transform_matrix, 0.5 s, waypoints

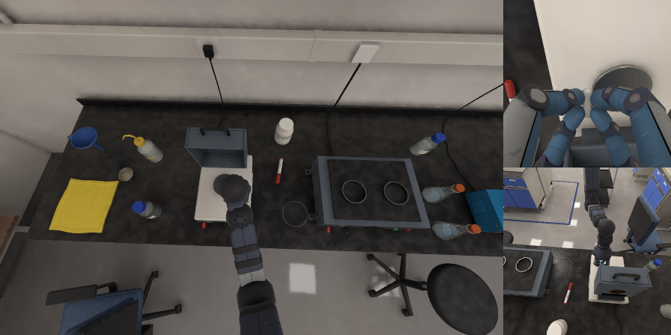R 436 11 181, 21 0 -98, 83 52 18, 12, tips 0 -14 145, 14 2 145, 2 14 145, -12 -2 145. Base. Camera 255 -11 885, 36 -7 -93, -19 -98 0
matrix: -0.510 0.835 0.208 0.436 0.854 0.521 0.002 0.011 -0.107 0.179 -0.978 0.181; gripper: 0.012; thumb: 0.000 -0.014 0.145; index: 0.014 0.002 0.145; middle: 0.002 0.014 0.145; ring: -0.012 -0.002 0.145
base: 0.000 0.000 0.000

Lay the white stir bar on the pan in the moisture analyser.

matrix: -0.529 0.848 0.041 0.487 0.848 0.529 0.004 0.059 -0.018 0.037 -0.999 0.131; gripper: 0.000; thumb: 0.000 -0.009 0.143; index: 0.006 -0.006 0.140; middle: -0.006 0.005 0.140; ring: -0.003 0.007 0.140
